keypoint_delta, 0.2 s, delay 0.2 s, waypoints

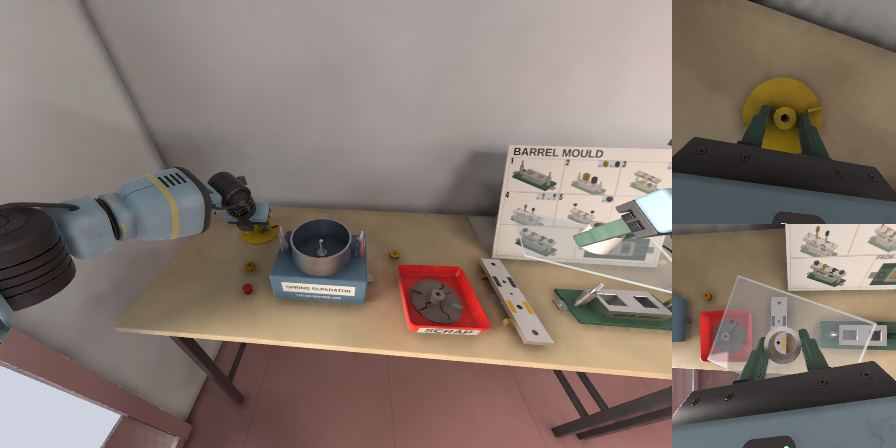R 431 246 273, -5 88 47, 99 -2 14, 41. L -239 444 538, 1 88 47, 100 0 -3, 40. Base. Head 2 39. Camera 467, 0 63 78, 100 0 0

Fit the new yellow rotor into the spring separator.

R499500500510499501490499498 L500500500460499501540500499 B499500500
